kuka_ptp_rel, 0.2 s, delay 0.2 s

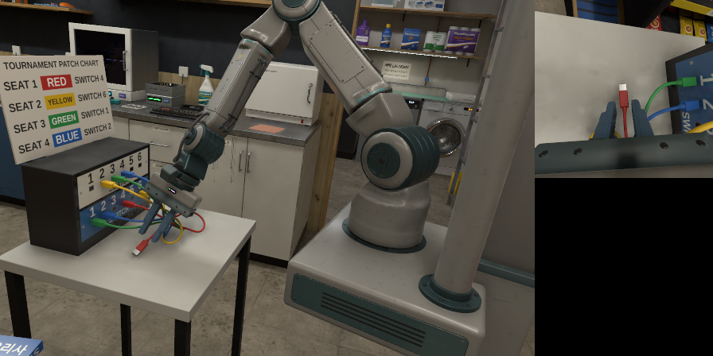R joints 19 44 39 126 -146 4 -136, 502 195 44, 26 43 -86, 89 22 39, 22. Torso joints 544. Base. Camera -46 743 453, 43 -84 -33, -87 -48 10

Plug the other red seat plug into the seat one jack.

PTP_REL {A1 -1.12, A2 0.83, A3 -0.83, A4 -0.92, A5 0.16, A6 -0.10, A7 0.01}
GRIP(21.7)
